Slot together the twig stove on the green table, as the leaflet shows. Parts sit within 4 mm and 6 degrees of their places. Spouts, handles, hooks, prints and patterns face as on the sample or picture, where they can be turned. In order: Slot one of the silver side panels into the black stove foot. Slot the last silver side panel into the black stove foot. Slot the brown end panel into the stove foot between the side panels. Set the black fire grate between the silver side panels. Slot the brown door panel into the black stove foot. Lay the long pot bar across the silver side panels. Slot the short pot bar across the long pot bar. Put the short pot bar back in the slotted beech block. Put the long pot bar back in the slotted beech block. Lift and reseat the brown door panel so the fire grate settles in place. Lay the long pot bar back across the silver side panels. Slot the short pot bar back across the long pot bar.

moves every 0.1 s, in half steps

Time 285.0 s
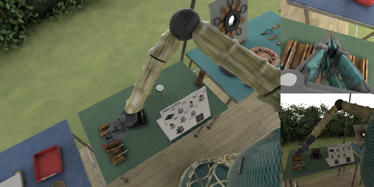C558 R429732314440574468453500588001e527603386

hold
hold
hold
hold
R500482500
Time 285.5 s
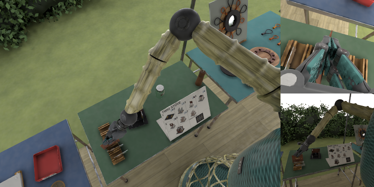C558 R429732314440574468453500588001e527603386

R502460502
R507436507
R517422517500502500500
R536422540500506500500
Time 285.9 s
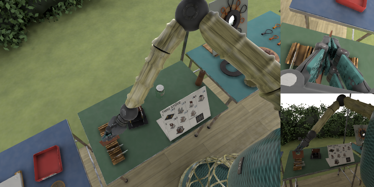C558 R432718317440573469454500589001e531592386

R554432559500508500500
R564442569500510500500
R569450574500510500500e581444540
R569458576500510500500e583452541
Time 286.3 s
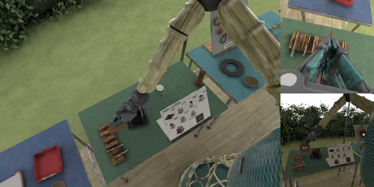C558 R446707332437573473461500592001e547579394

R569464576500510500500e587462542
R572474580500510498500e590472544
R574482582500510498500e590480544
R575492584502510500500e590492546
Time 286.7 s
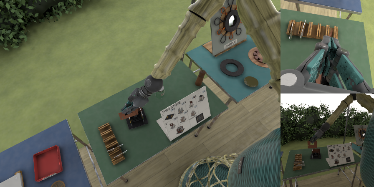C558 R461701349436573478468501595001e566573404

R572504580502510500500e588502546
R561512566e573510539
R546514550e552510527
R524510528500502500500
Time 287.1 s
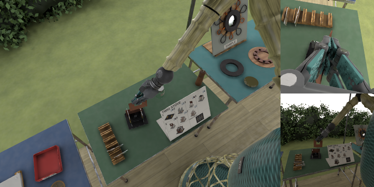C558 R473703362435573480471500596001e582574413

hold
hold
hold
R492502479
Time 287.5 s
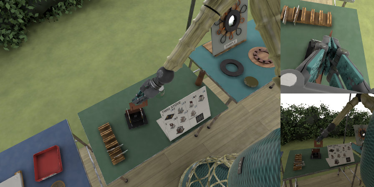C558 R473704362435573481472500596001e584575414

R482506459
R475514444
R475520444500498498500
R485524464
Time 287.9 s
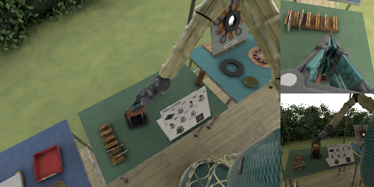C558 R468707351436574480471500596001e574577411

R495524487
hold
R500502500
hold
